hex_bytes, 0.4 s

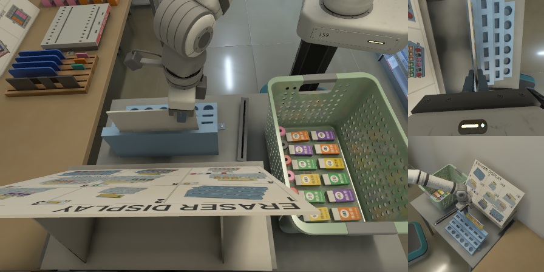R -82 433 309, -17 98 1, 0 -1 100, 8. Camera 1427, -6 86 50, 100 7 0

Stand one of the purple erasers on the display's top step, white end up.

81A7FD779800800800EB0
